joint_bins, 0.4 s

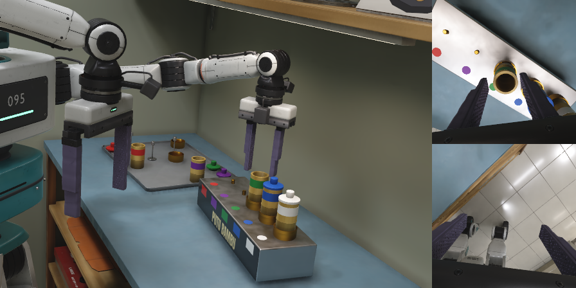R joints 149 19 -135 98 -36 74 -133, 424 -121 260, 0 0 -100, 0 -100 0, 128. L joints 96 47 -80 65 87 -105 102, 555 390 187, 0 1 -100, 100 -10 0, 56. Torso joints 376. Base. Camera 911 -870 637, -34 89 -29, 92 38 9

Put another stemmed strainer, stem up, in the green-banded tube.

128 128 128 128 128 128 128 255 135 156 132 136 119 118 86 55 128 128 128 128
